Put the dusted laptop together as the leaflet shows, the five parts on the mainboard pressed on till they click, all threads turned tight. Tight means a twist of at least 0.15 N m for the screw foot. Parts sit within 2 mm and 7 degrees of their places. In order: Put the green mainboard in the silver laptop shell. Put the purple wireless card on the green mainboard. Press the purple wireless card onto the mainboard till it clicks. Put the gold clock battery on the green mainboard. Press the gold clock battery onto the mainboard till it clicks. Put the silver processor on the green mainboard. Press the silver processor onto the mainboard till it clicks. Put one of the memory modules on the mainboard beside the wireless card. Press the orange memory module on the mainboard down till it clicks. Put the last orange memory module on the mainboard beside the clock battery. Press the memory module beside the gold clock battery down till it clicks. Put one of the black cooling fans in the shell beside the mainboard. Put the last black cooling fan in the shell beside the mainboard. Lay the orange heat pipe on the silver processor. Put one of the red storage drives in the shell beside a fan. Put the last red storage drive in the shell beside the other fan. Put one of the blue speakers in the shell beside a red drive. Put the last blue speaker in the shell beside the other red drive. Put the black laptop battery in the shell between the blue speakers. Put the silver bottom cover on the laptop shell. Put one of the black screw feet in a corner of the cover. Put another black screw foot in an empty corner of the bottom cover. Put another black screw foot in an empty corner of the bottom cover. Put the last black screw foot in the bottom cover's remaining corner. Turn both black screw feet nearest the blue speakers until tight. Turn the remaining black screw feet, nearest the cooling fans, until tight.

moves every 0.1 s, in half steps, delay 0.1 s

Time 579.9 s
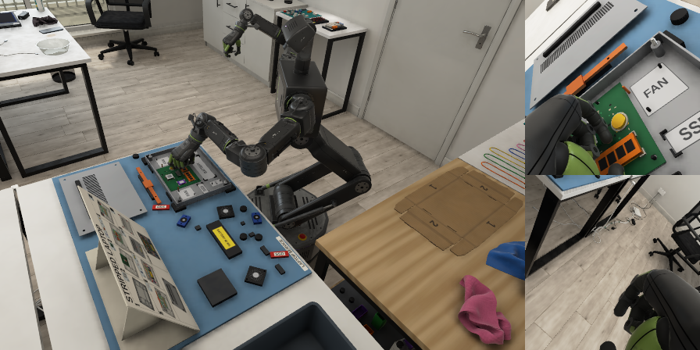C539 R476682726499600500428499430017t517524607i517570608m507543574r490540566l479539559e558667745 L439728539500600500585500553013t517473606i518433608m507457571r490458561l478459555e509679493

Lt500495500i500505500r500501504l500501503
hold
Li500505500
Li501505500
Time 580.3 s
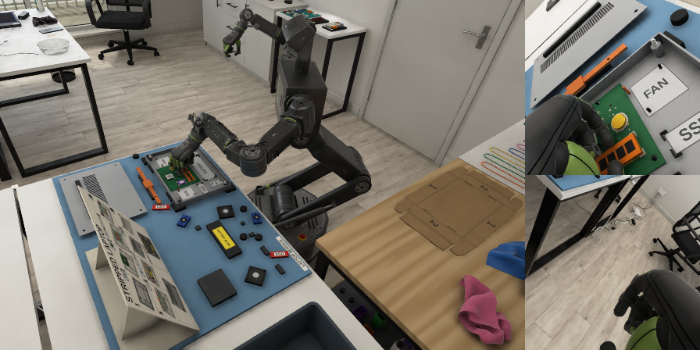C539 R476682726499600500428499430017t517524607i517570608m507543574r490540566l479539559e558667745 L439728539500600500585500553007t517469606i518437608m507457574r490459565l478461559e509679493

Lt500499500i501505500
Lt500498500i501505500
Lt500497500i500505500
Lt500496500i500505500
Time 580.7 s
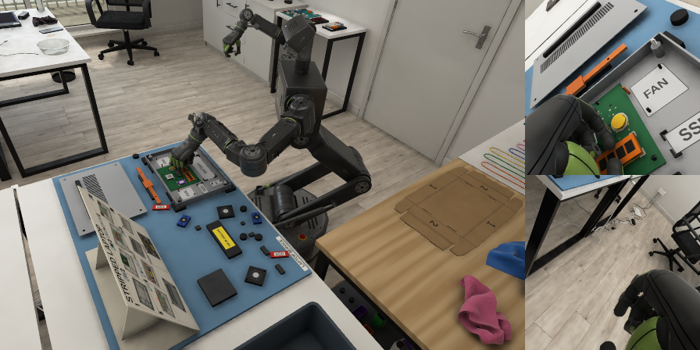C539 R476682726499600500428499430017t517524607i517570608m507543574r490540566l479539559e558667745 L439728539500600500585500553002t517467606i519443608m507457574r490459566l478461560e509679493

Li500505500
Lt500497500
Lt500497500
Lt500497500
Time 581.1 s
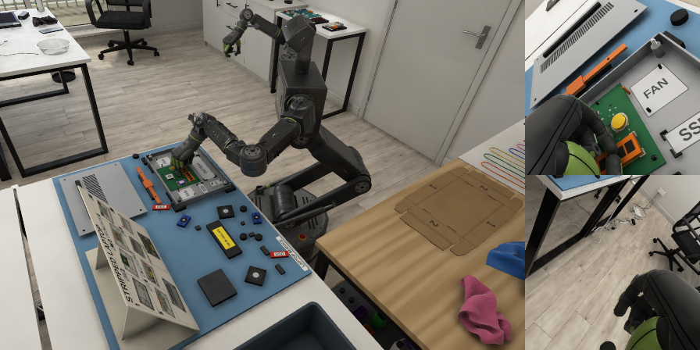C539 R476682726499600500428499430017t517524607i517570608m507543574r490540566l479539559e558667745 L439728539500600500585500553000t518463606i519448608m507457574r490459566l478461560e509679493

L501500498t500496500
L502508500t500496500
L500516500t500500499i500502499
L500520500500502500500t501498498i501504498m499500499r500500499l501499499
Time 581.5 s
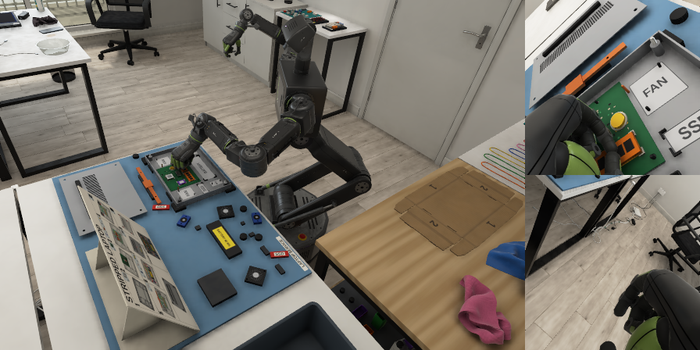C539 R476682726499600500428499430017t517524607i517570608m507543574r490540566l479539559e558667745 L439728539500600500584500554000t517460607i519448608m507457574r490459566l478461560e510679493

L500528502t501496497i501505497m500500497r500500498l501499498
L502536501t501490495i502509495r500500497l501500497
L502540501t502485492i503513493m500500497r500500497l501500497
L502542501m500500497r500500497
